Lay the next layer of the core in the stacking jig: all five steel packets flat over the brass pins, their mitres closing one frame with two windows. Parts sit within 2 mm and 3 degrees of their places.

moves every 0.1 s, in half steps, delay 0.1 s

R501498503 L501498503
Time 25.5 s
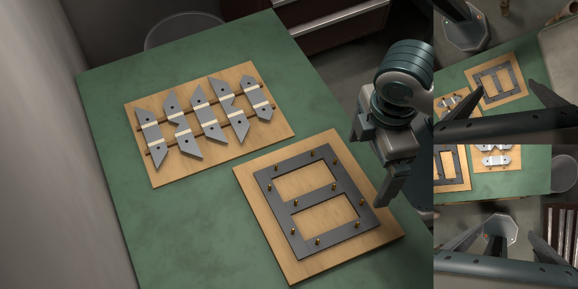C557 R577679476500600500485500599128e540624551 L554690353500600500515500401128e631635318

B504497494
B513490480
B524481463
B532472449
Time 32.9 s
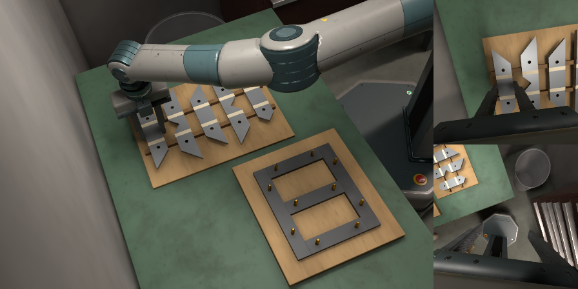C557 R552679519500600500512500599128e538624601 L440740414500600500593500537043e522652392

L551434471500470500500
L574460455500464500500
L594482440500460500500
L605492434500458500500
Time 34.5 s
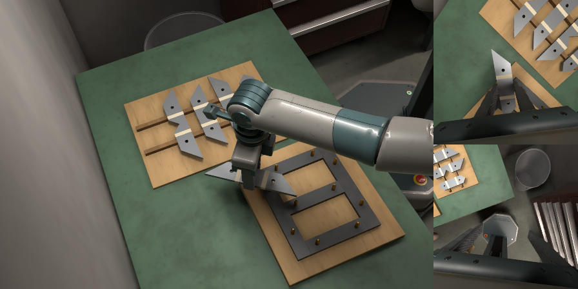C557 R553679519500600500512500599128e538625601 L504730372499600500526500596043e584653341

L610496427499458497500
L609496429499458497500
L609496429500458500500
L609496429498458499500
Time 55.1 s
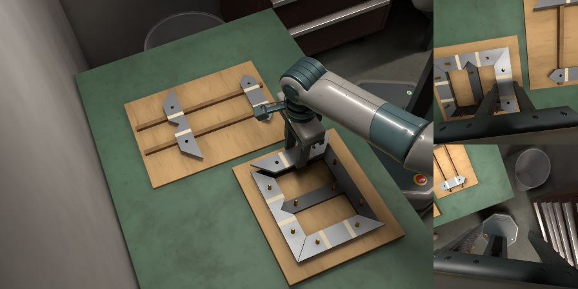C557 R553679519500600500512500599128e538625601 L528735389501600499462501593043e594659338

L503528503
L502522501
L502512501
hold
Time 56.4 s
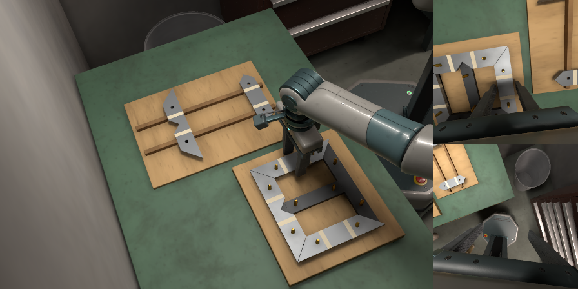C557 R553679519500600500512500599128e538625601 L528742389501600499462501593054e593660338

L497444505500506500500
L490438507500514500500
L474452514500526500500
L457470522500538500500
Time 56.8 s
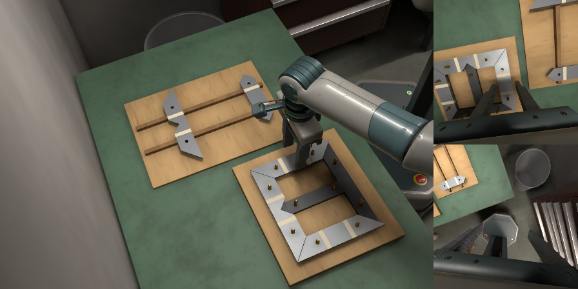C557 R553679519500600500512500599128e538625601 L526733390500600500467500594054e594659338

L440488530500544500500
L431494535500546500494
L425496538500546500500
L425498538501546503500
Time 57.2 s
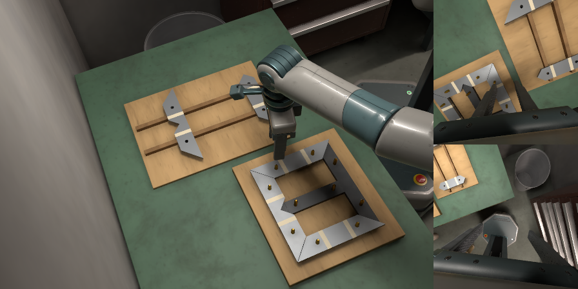C557 R553679519500600500512500599128e538625601 L515731394501600500493501600048e583654341

L423498537501546503500
L423498537501546503500
L423496539499546502500
L423496537499546502500
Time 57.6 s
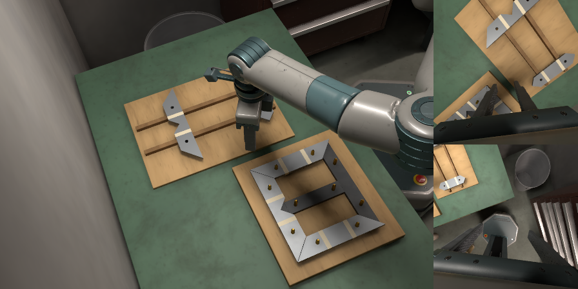C557 R553679519500600500512500599128e538624601 L502731401500600500522500598048e568650347

L422496537499546502500e425480549
L422496537502546501500e428482551
L423498537502546501500
L423498537502546501500
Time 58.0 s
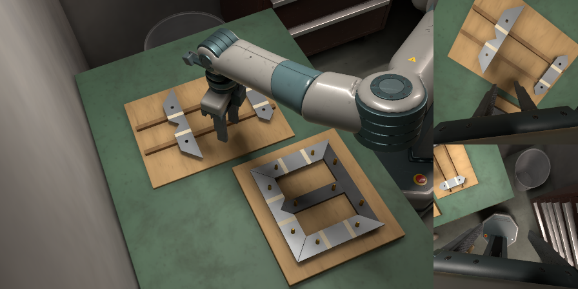C557 R553679519500600500512500599128e538624601 L487731407501600500549500587048e555646356

L423498539499546502500
L423496539499546502500
L425498538499546502500
L426498536501546503500
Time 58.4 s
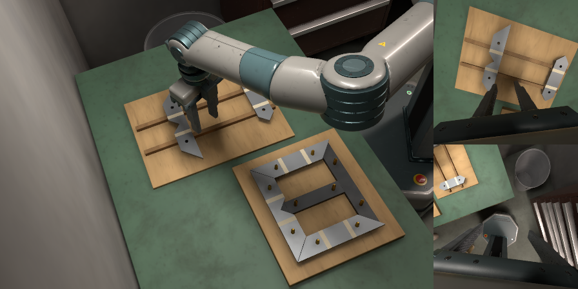C557 R553679519500600500512500599128e538624601 L472731415501600500574499567048e540646368

L432504533501546503500
L440512530501546503500e453510553
L454524523499540502500
L468530516499532502500
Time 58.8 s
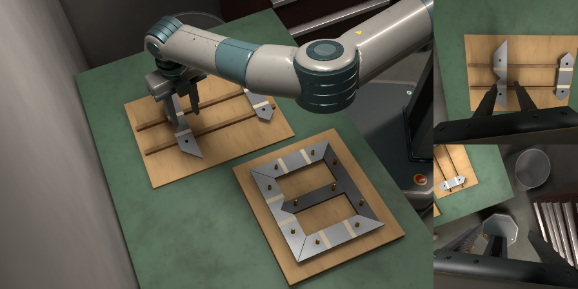C557 R553679519500600500512500599128e538624601 L461732420501600501588499547048e534647376

L485528509499520502500
L494518504
L501508503
hold
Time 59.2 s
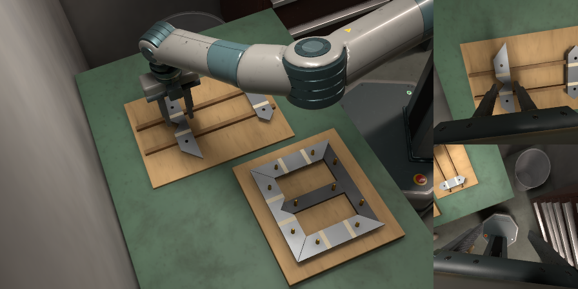C557 R553679519500600500512500599128e537624601 L458738421500600500593500536048e530650380

hold
L502498501
hold
L502500501
L504510502
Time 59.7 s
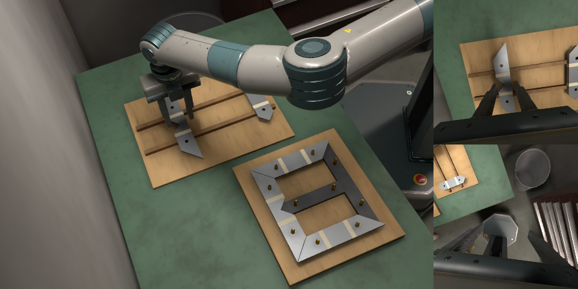C557 R553679519500600500512500599128e537624601 L458738421500600500593500536048e530650380

L503522503
L503526503
L503524503
hold
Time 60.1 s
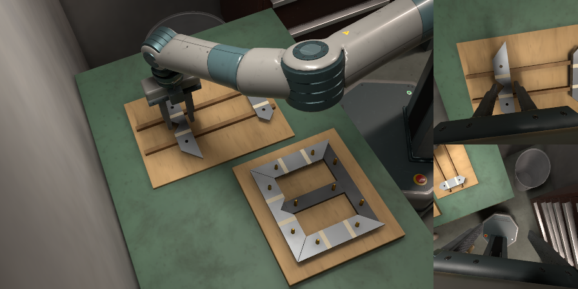C557 R553679519500600500512500599128e537624601 L458742421500600500593500536048e530652380

hold
L502498501
L502498501500500500475
hold
hold
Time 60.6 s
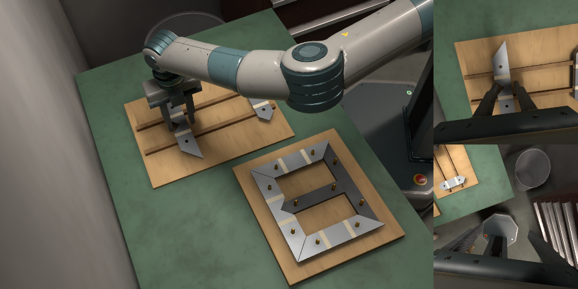C557 R553679519500600500512500599128e537624601 L458743421500600500593500537048e530653380

L502496501
hold
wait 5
L502474501
L504454500
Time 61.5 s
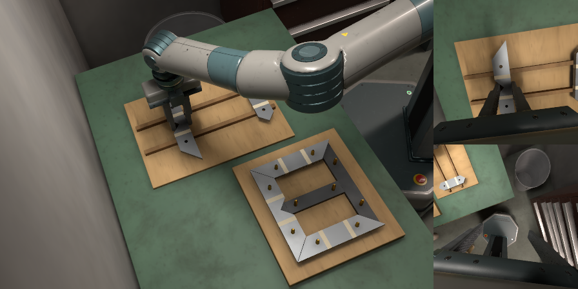C557 R553679519500600500512500599128e537624601 L458743421500600500593500536032e530653380

L514430498
L531424490
L557438476
L583462463e557478438
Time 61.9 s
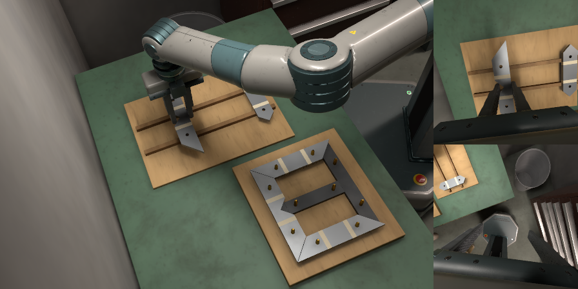C557 R553679519500600500512500599128e537624601 L462732419500600500593500536032e534647375

L605482454e572490425
L618490449500498500500e586496418
L626494446
L629496445
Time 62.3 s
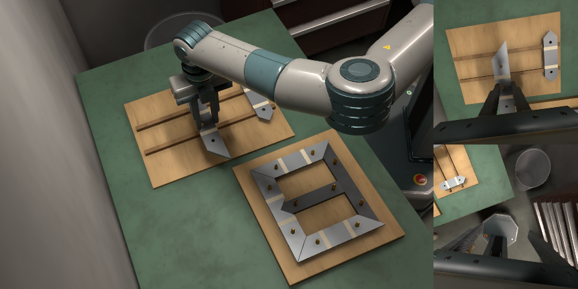C557 R553679519500600500512500599128e538624601 L479730411499600500593501537032e545646364

L629496445
L627496444
L626496446499498497500
L626496446
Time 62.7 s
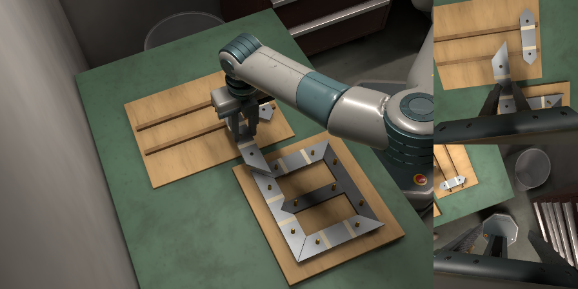C557 R553679519500600500512500599128e538624601 L501730401499600500593501537032e565649349

L626496446
L627496444
L629496445
L627496444
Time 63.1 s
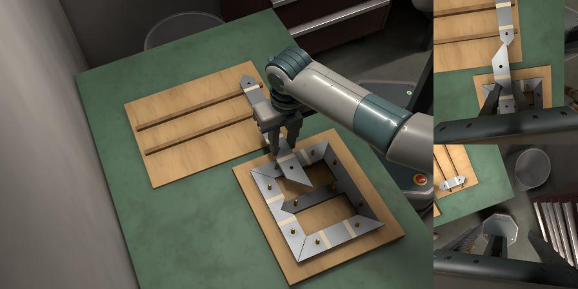C557 R553679519500600500512500599128e538625601 L523730391499600500592501538032e587657339

L627496444500498500500e648560484
L624496445e647566495
L613500451
L599504457
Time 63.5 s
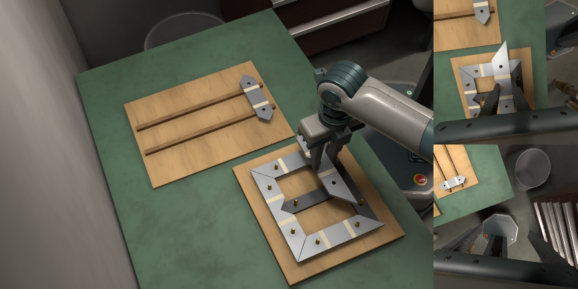C557 R553679519500600500512500599128e537624602 L547730379499600500592501539032e620670336

L576508469
L554510479
L532510488
L516506494
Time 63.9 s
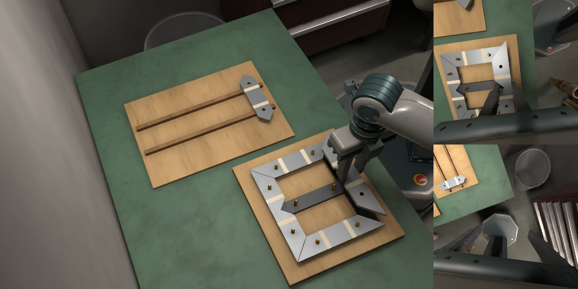C557 R553679519500600500512500599128e538625602 L558732375499600500592501539032e634675338

hold
hold
L502496501500498500500
Le496506500
hold
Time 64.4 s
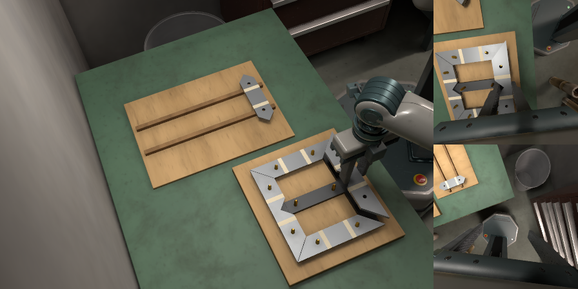C557 R553679519500600500512500599128e537625602 L558733374500600500592500539032e635675338

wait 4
L503494503
L503496503
hold
hold
hold
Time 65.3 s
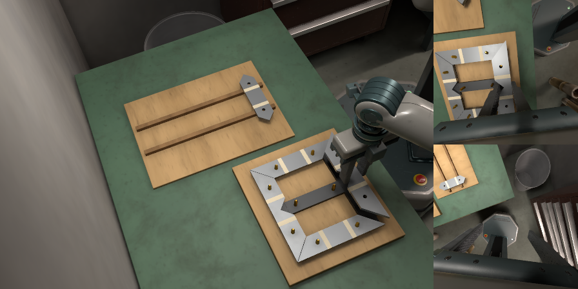C557 R553679519500600500512500599128e538625602 L558734374500600500592500540032e635676338

L501498503500502500500
L501504503
L501514503
L502522501
L502528501
